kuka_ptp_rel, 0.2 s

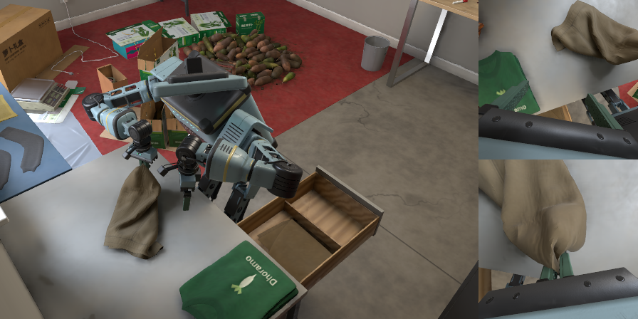R joints 103 30 -83 134 -102 97 -102, 332 -83 287, 6 3 -100, 42 -91 0, 6. L joints -20 113 71 129 115 -89 28, 372 276 466, 9 -11 -99, -54 -84 4, 110. Torso joints 413. Base. Camera 916 1144 1558, -50 -54 -68, -75 66 2

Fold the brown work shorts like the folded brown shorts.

R: PTP_REL {A1 -1.29, A2 2.33, A3 -0.76, A4 1.55, A5 0.52, A6 -0.06, A7 -0.12}
R: GRIP(5.1)
L: PTP_REL {A1 -1.44, A2 1.79, A3 1.44, A4 -0.19, A5 -0.01, A6 -0.73, A7 2.91}
